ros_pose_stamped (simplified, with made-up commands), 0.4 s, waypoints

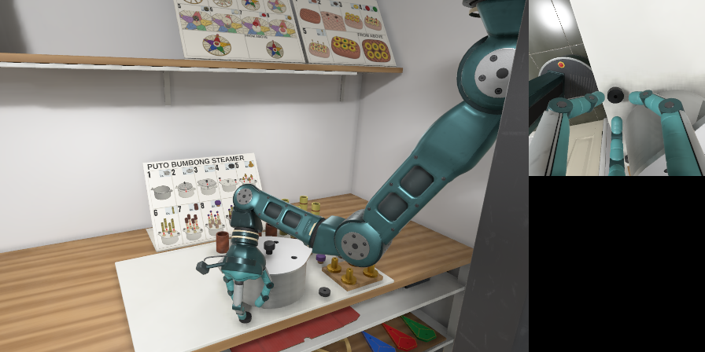R 287 355 55, 8 -4 -100, 96 -26 9, 43, tips 0 -30 153, 26 15 153, -26 15 153. Base. Camera -419 351 573, 96 -4 -28, -4 -100 2
pose: {position: {x: 0.2867, y: 0.3554, z: 0.0547}, orientation: {x: 0.793, y: 0.607, z: 0.018, w: 0.041}}
gripper: {position: 0.0426}
thumb: {thumb_x: 0.0000, thumb_y: -0.0299, thumb_z: 0.1526}
index: {index_x: 0.0255, index_y: 0.0147, index_z: 0.1525}
middle: {middle_x: -0.0255, middle_y: 0.0147, middle_z: 0.1526}
base: {forward: 0.0000, left: 0.0000, turn_left: 0.000}

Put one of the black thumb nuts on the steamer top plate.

pose: {position: {x: 0.2866, y: 0.3574, z: 0.0267}, orientation: {x: 0.794, y: 0.607, z: 0.018, w: 0.041}}
gripper: {position: 0.0430}
thumb: {thumb_x: 0.0000, thumb_y: -0.0283, thumb_z: 0.1526}
index: {index_x: 0.0242, index_y: 0.0143, index_z: 0.1526}
middle: {middle_x: -0.0242, middle_y: 0.0138, middle_z: 0.1527}
